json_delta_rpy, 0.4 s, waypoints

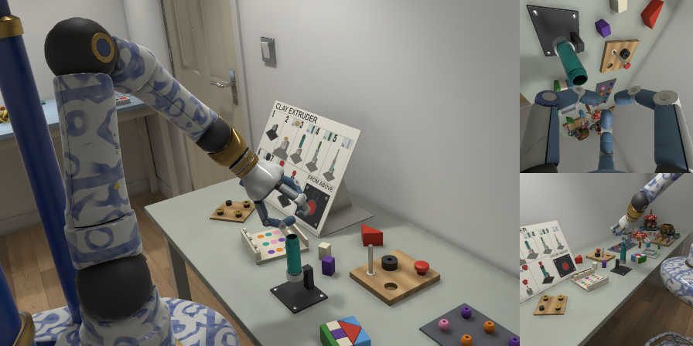R 380 264 997, 64 -12 -76, 77 6 64, 25, tips 0 -20 132, 18 10 132, -17 10 132. Base. Camera 271 -634 1494, 3 92 -40, 99 -8 -9

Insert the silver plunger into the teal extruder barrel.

{"arm": {"position": {"x": 68.0, "y": 13.5, "z": -30.6}, "rotation": {"roll": -5.4, "pitch": 19.8, "yaw": 17.8}, "grip": 0.18, "thumb": {"thumb_x": 0.0, "thumb_y": -0.4, "thumb_z": 1.0}, "index": {"index_x": 0.2, "index_y": 0.1, "index_z": 1.0}, "middle": {"middle_x": -1.0, "middle_y": 0.1, "middle_z": 0.9}}, "base": {"forward": -0.1, "left": 0.1, "turn_left": 0.0}}
